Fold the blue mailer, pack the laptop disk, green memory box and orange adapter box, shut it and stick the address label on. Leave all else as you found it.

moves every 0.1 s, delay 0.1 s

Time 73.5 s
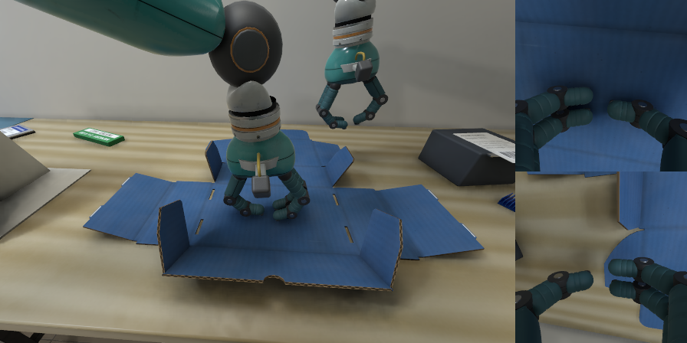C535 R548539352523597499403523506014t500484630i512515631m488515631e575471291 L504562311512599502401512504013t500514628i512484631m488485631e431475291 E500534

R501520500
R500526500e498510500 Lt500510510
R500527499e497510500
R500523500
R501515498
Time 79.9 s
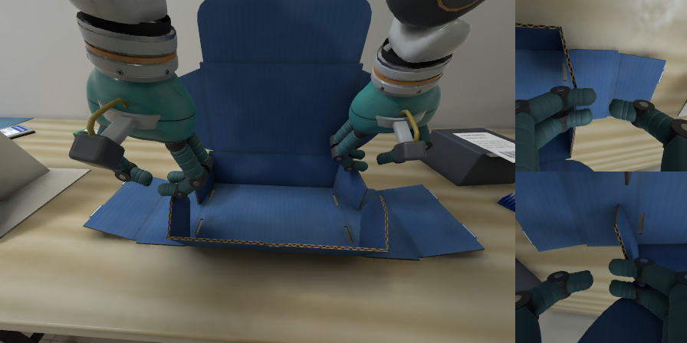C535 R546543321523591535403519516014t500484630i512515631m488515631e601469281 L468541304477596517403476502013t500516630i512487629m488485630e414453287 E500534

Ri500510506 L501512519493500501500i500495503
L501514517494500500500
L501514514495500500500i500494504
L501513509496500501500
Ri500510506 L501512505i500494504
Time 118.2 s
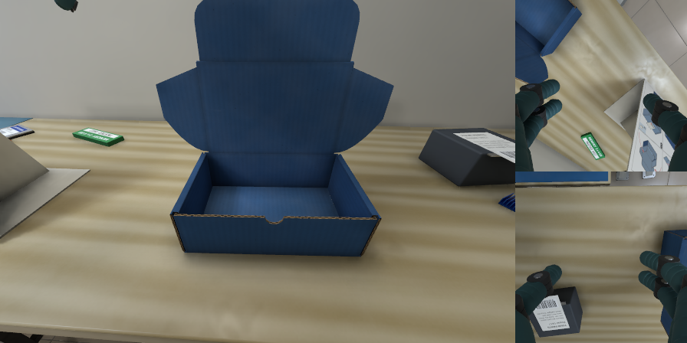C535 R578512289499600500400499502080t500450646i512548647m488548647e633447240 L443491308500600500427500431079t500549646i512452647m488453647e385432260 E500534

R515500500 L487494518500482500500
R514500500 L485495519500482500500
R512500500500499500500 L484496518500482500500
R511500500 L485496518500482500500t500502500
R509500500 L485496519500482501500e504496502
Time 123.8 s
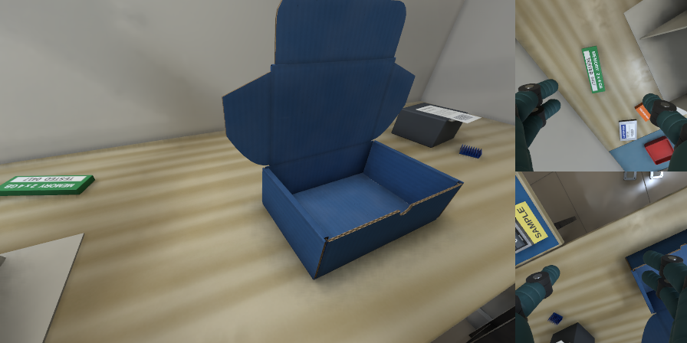C535 R588512289500600500400500500088t500447646i512552647m488552647e635445233 L405493320500600500480500402088t500553646i512448647m488448647e376437251 E500534

L453514492501497500500
L452514491500496501500
L453515492500496501500
L454516492500497500500
L453518492500497500500
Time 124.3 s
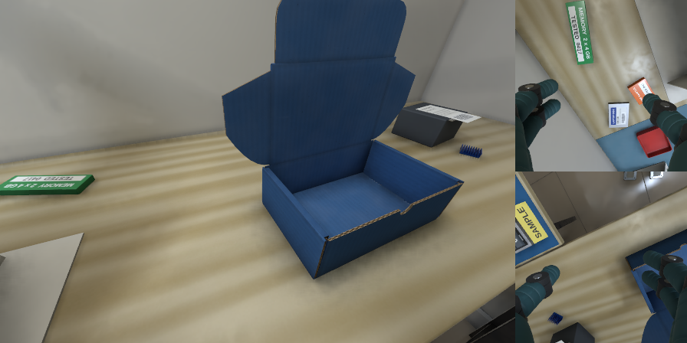C535 R588511289500600500400500500088t500447646i512552647m488552647e635445233 L379501315500600500486500401088t500553646i512448647m488448647e370440240 E500534

L454520492501497501500
L457524492501497501500
L458527492500497500500
L459530492500498500500
L461532492500498501500
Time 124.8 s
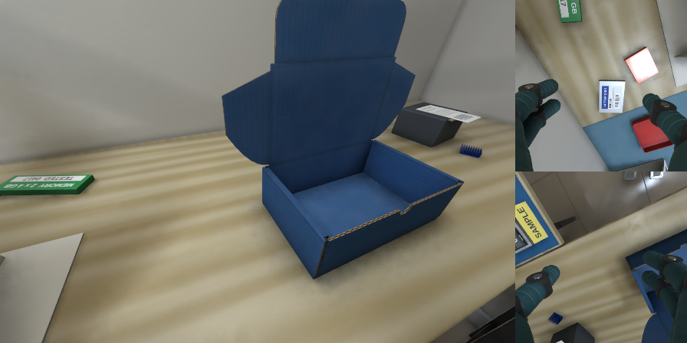C535 R588511289500600500400500500088t500447646i512552647m488552647e635445233 L354513310501600500492500400088t500553646i512448647m488448647e367444237 E500534

L464532492500498501500e500511508
L469529494500498500500e502511510
L475523495501498500500
L482517496
L490508498500499501500
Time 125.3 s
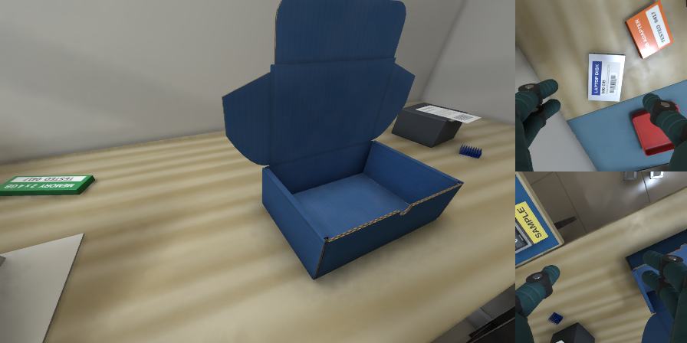C535 R588512289500600500400500500088t500447646i512552647m488552647e635445233 L336530306501600500495500400088t500553646i512448647m488448647e367451241 E500534

hold
hold
hold
hold
L500510499
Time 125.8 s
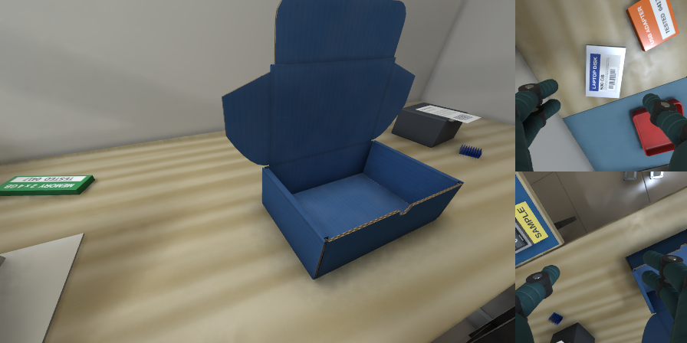C535 R588512289500600500400500500088t500447646i512552647m488552647e635445233 L333532305500600500496500400088t500553646i512448647m488448647e368453242 E500534

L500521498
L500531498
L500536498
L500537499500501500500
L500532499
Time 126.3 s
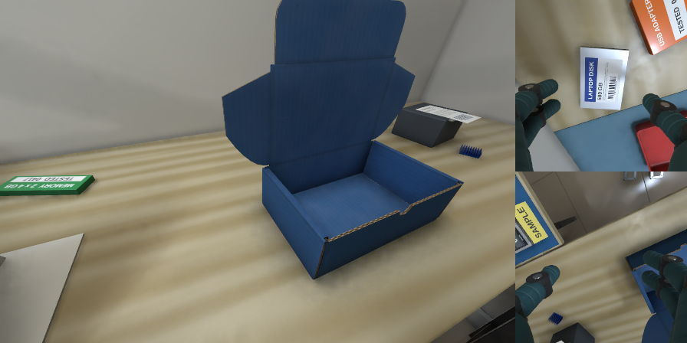C535 R588512289500600500400500500088t500447646i512552647m488552647e635445233 L333545304500600500496500400088t500553646i512448647m488448647e368458244 E500534

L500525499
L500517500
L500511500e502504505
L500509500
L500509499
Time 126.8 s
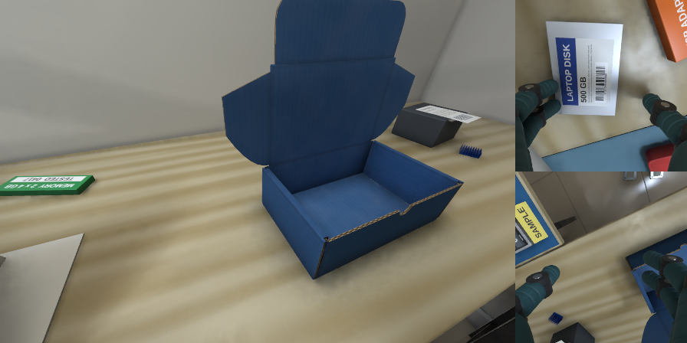C535 R588512289500600500400500500088t500447646i512552647m488552647e635445233 L333556304500600501495501400088t500553646i512448647m488449646e368464247 E500534

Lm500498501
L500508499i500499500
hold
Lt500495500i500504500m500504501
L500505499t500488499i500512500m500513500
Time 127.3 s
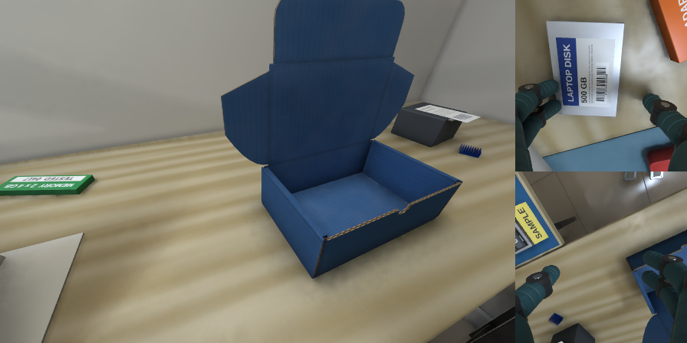C535 R588512289500600500400500500088t500447646i512552647m488552647e635445233 L333556305500600503495503400087t500553646i512449646m488449646e368464247 E500534

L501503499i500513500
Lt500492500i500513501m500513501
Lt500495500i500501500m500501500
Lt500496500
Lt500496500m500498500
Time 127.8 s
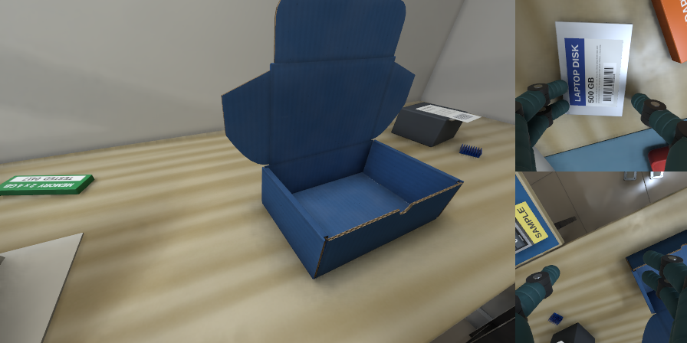C535 R588511289500600500400500500088t500447646i512552647m488552647e635445233 L333556305500600502495502400066t500540645i512457646m488457646e368464247 E500534

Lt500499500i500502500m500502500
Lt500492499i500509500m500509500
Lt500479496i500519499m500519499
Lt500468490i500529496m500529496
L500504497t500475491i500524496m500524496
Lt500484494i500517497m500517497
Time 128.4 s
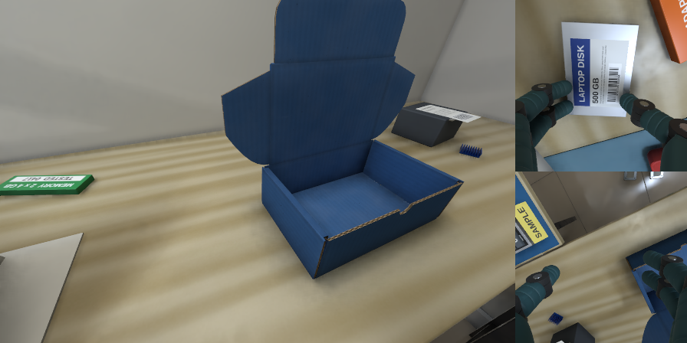C535 R588511289500600500400500500088t500447646i512552647m488552647e635445233 L333556305500600501495501400049t500528644i512462646m488463646e368464247 E500534

L500504497t500487496i500514498m500514498
L500500497t500496499i500507500m500507500
L500496497t500513502i500494501m500494501
L500494499t500524502i500485501m500485501
L501493500t500525501i500483500m500483500
L502494500t500515499
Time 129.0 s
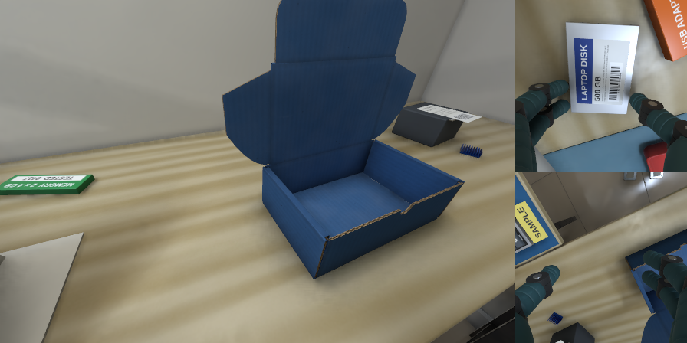C535 R588511289500600500400500500088t500447646i512552647m488552647e635445233 L333554304500600500495500400073t500545646i512454647m488455647e368463247 E500534

L503494500500499500500t500506499
L505493501
L508491502500499500500
L509489502500499500500
L509489501500498500500
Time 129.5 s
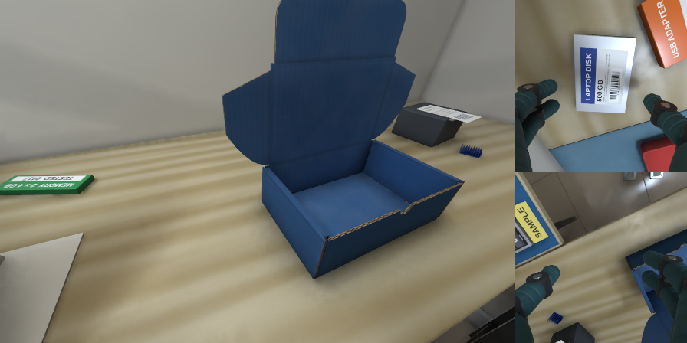C535 R588511289500600500400500500088t500447646i512552647m488552647e635445233 L336549305500600500497500400090t500554645i512447647m488447646e368459245 E500534

L508490501
L507492501
hold
L501499501
hold
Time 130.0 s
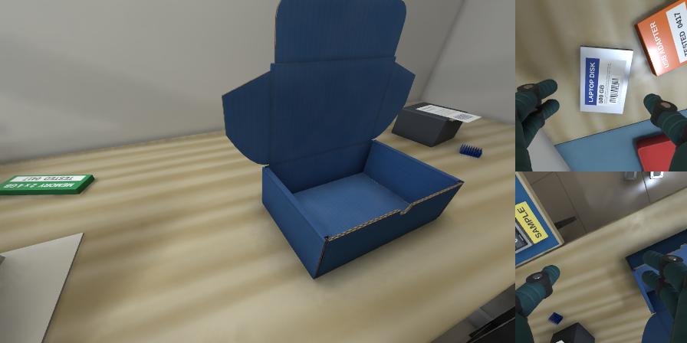C535 R588511289500600500400500500088t500447646i512552647m488552647e635445233 L339545305500600500498500400090t500554645i512447647m488447646e367456243 E500534

hold
L500505498
L500511496500501500500
L500518497
L500522500
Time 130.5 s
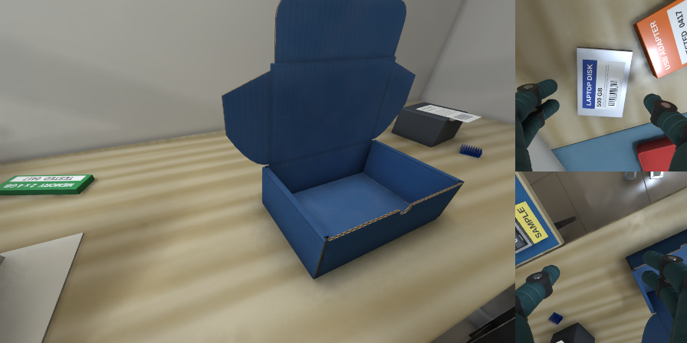C535 R588511289500600500400500500088t500447646i512552647m488552647e635445233 L340550305500600500497500400090t500554645i512447647m488447646e367458243 E500534

L500520500
L500516500
L499512500e503505506
L500509500
hold
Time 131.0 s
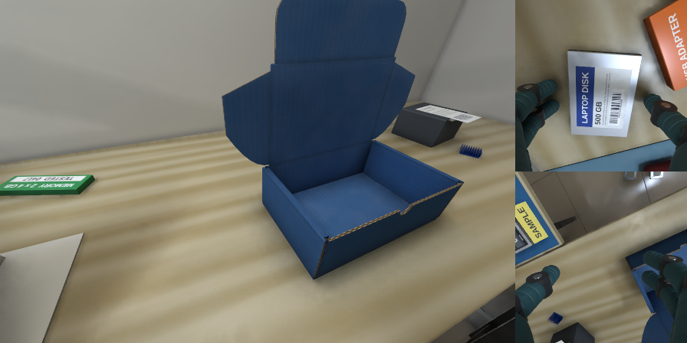C535 R588511289500600500400500500088t500447646i512552647m488552647e635445233 L339558305500600500497500400090t500554645i512447647m488447646e368462246 E500534

L500503499
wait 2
Lt500488500i500509500m500509500
Lt500484500i500512500m500513500
L500502499t500485500i500512500m500513500
Lt500492500i500512500m500513500
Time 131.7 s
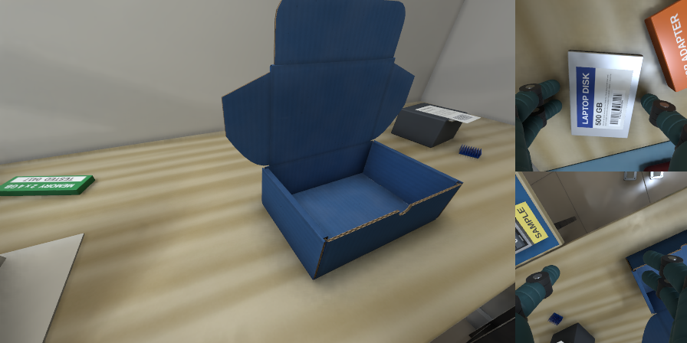C535 R588512289500600500400500500088t500447646i512552647m488552647e635445233 L339558305500600500497500400079t500548645i512452646m488453646e368462246 E500534

Lt500496500i500505500m500505500
Lt500509500i500505500m500500501
Lt500499500i500505500m500505500
Lt500483498i500515498m500516498
Lt500464492i500527494m500528494
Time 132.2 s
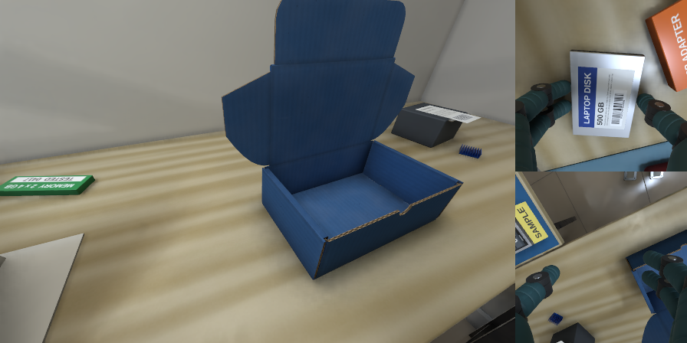C535 R588512289500600500400500500088t500447646i512552647m488552647e635445233 L339558305500600501497501400068t500546645i512462646m488461646e368462246 E500534

Lt500462490i500529493m500529493
Lt500461489i500531492m500531492
Lt500462489
Lt500463490i500530492
Lt500464491i500529493m500529493
hold
Lt500465491
Lt500466491i500528493m500528493
hold
Lt500466492
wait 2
L500494499
L500483499
L500469501
L501460500
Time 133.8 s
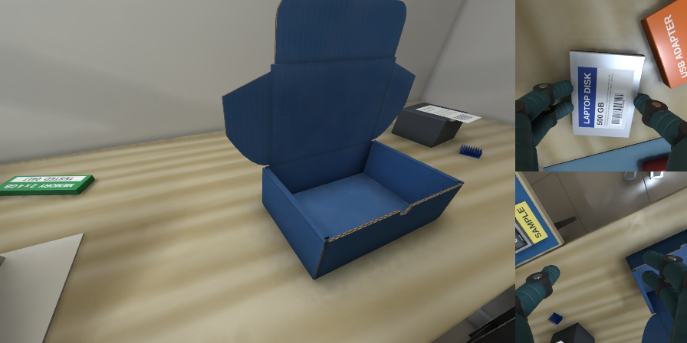C535 R588512289500600500400500500088t500447646i512552647m488552647e635445233 L339553305500600500497500400062t500543645i512464646m488463646e368458244 E500534

L504454501499501500500
L510452503499502499500
L524459506500503499500
L537471509500505500500
L546483511499507500500e503489502
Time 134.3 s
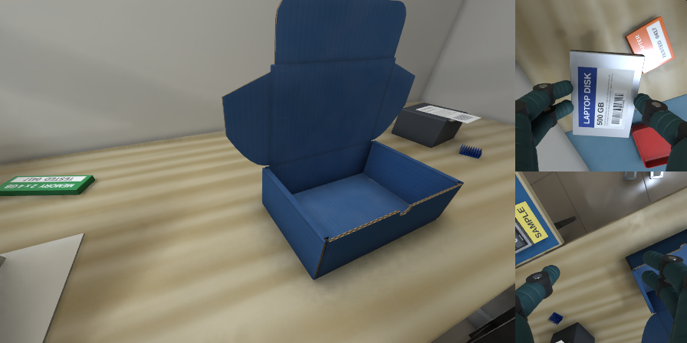C535 R588512289500600500400500500088t500447646i512552647m488552647e635445233 L347529307500600501493501400062t500543645i512464646m488463646e367448237 E500534

L550492512499507500500e505490506
L552497513500507500500
L551498512500507500500
L551498512500508499500
L551498512500507499500
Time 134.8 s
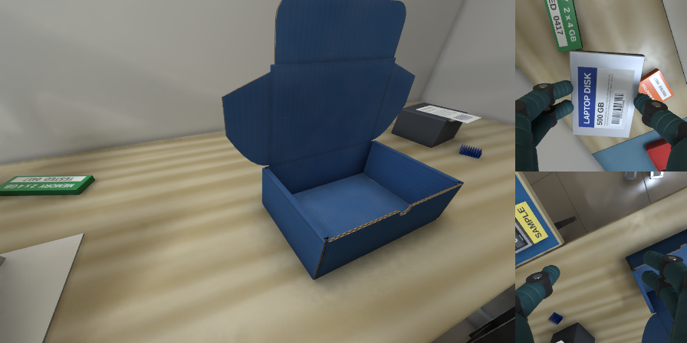C535 R588512289500600500400500500088t500447646i512552647m488552647e635445233 L372526313499600500481500402062t500543645i512464646m488463646e369446241 E500534

L551498513500507500500
L551498513500507500500e514496524
L551498513500507499500e516497526
L552497512500508499500
L551498509499508500500
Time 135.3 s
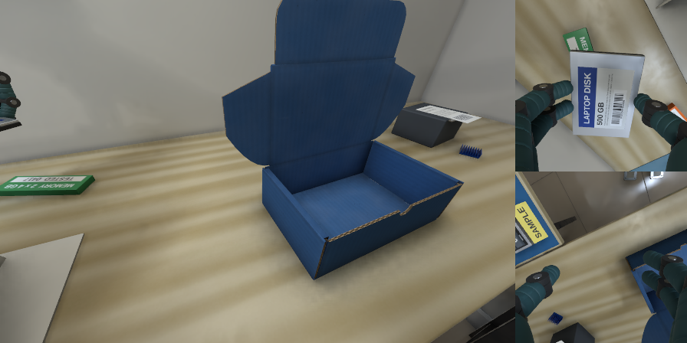C535 R588512289500600500400500500088t500447646i512552647m488552647e635445233 L400525320500600500468500405062t500543645i512464646m488463646e375445253 E500534

L551498507500508500500
L552498502500508500500
L552498496500508500500e519496519
L550497489500509499500e518494516
L549498483500509499500e516495514
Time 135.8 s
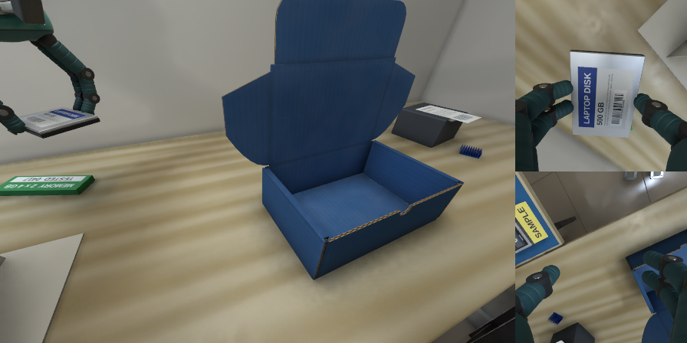C535 R588512289500600500400500500088t500447646i512552647m488552647e635445233 L429524323500600500454500411062t500543645i512464646m488463646e385444266 E500534

L547498478500509500500e515496512
L544498473500509500500e515495511
L543496470500509499500
L541500467499510500500
L541497468500510500500
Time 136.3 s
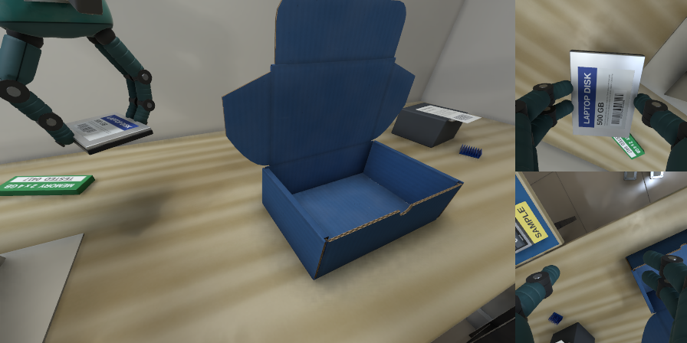C535 R588512289500600500400500500088t500447646i512552647m488552647e635445233 L457522308500600500437500422062t500543645i512464646m488463646e396441274 E500534

L541498468500509500500
L541498468499509499500e528494514
L542498470499509499500
L545500476500509500500
L549501483500509500500
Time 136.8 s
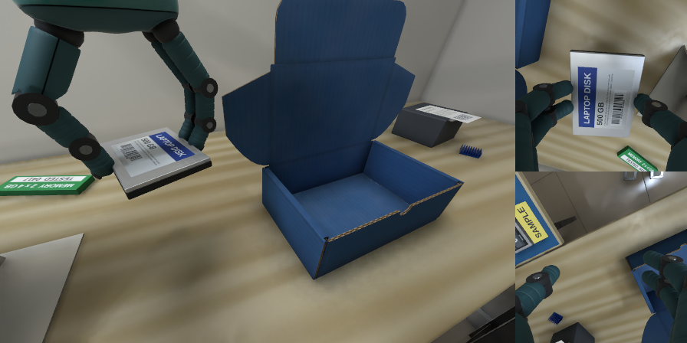C535 R588512289500600500400500500088t500447646i512552647m488552647e635445233 L478521293500600500425500433062t500543645i512464646m488463646e408439280 E500534

L550502495500509500500
L551504506500508499500e550506513
L551505515500508499500
L549505520500507500500
L548505523500506500500
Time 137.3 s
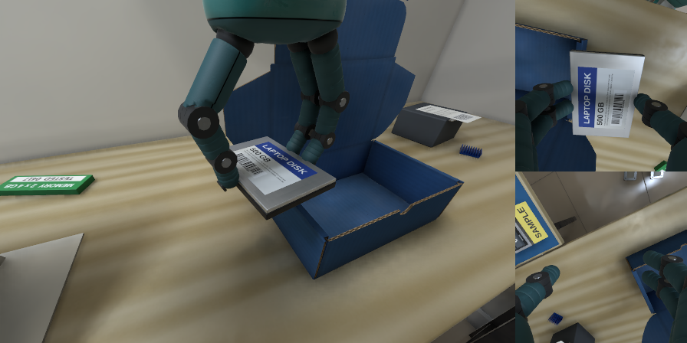C535 R588512289500600500400500500088t500447646i512552647m488552647e635445233 L509523293500600500415500448062t500543645i512464646m488463646e440444289 E500534

L547506524500506499500
L545506523501506499500e545514497
L542505521501506499500e544512494
L533504517501505499500
L523504512501503499500
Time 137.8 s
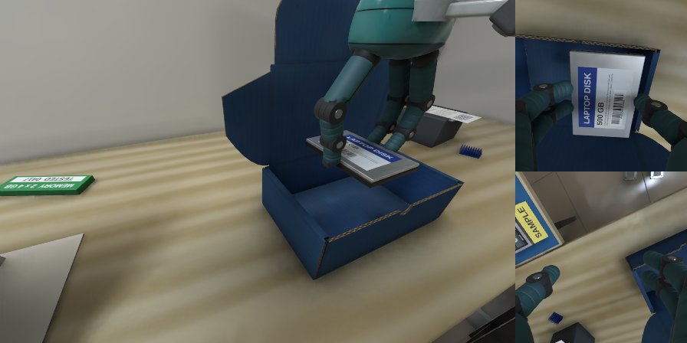C535 R588512289500600500400500500088t500447646i512552647m488552647e635445233 L533527305500600499409500458062t500543645i512464646m488463646e464452288 E500534

L511501507
hold
hold
L500500500500500500500
hold
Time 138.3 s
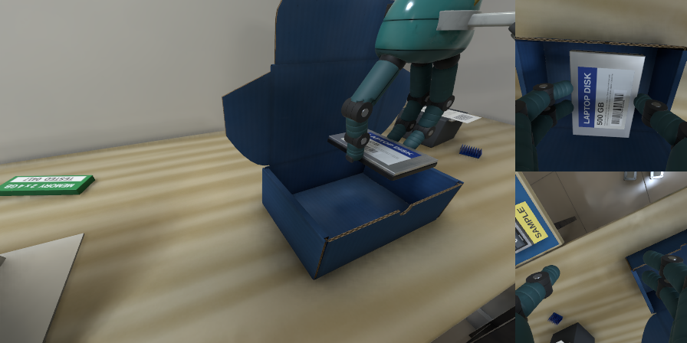C535 R588512289500600500400500500088t500447646i512552647m488552647e635445233 L538527307500600500409501459062t500543645i512464646m488463646e467453287 E500534

hold
L499510503
L498522506
L498532505
L499538504
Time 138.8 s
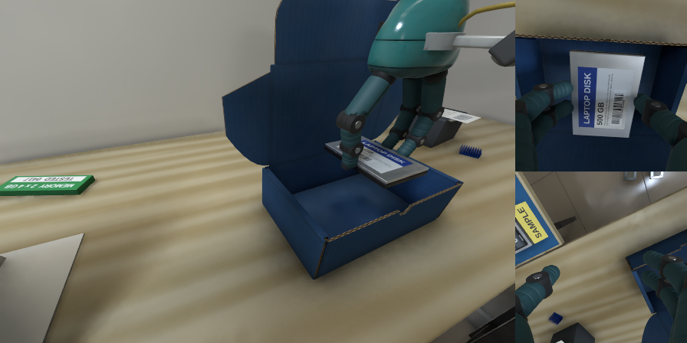C535 R588512289500600500400500500088t500447646i512552647m488552647e635445233 L537534309500600500409500459062t500543645i512464646m488463646e468459287 E500534

L500540501e507522498
L500538500e507520497
L500530500
L500523500
L500516501
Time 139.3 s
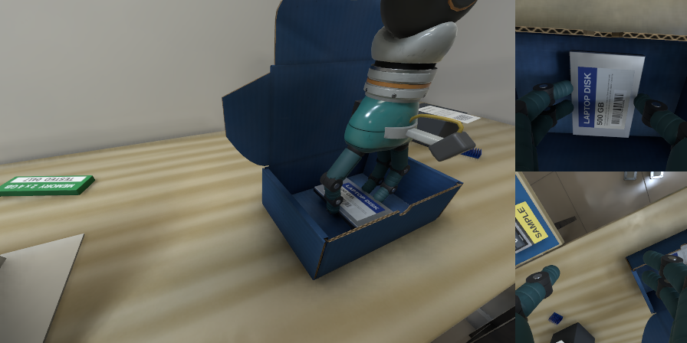C535 R588512289500600500400500500088t500447646i512552647m488552647e635445233 L537554309500600500409500459062t500543645i512464646m488463646e471470286 E500534

L500511499
L500505499
L500502500
hold
hold
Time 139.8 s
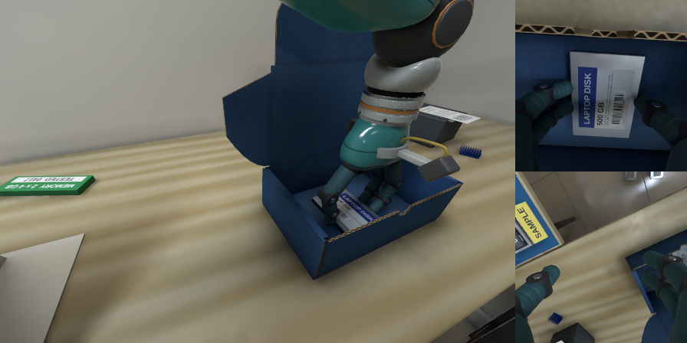C535 R588512289500600500400500500088t500447646i512552647m488552647e635445233 L537557310501600500409501459062t500543645i512464646m488464646e471472286 E500534

L500500500500500500500
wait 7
Lt500476496i500520497m500520497
Lt500493500i500506500m500506500
Lt500501500i500499500m500499500
Lt500502500i500498500m500498500
Lt500503500i500497500m500497500
